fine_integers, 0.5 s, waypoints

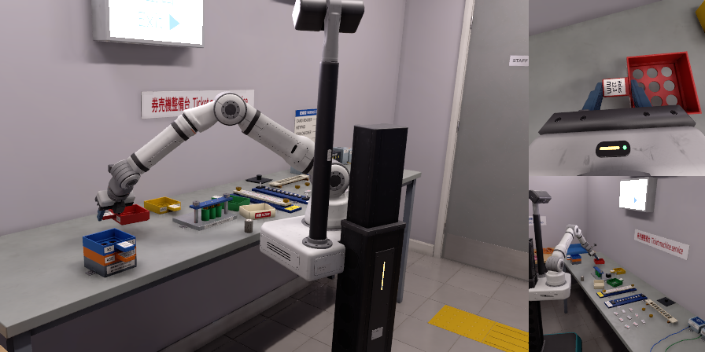R 451 616 73, 64 8 -76, 12 -99 0, 48. Base. Camera -1088 1024 576, 81 -54 -22, -55 -84 4
45088,61621,7297,-29064,-1733,-10656,4832,0,0,0

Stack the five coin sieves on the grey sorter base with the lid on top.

37656,62333,11377,-25751,-9241,-9623,3597,3,0,-5
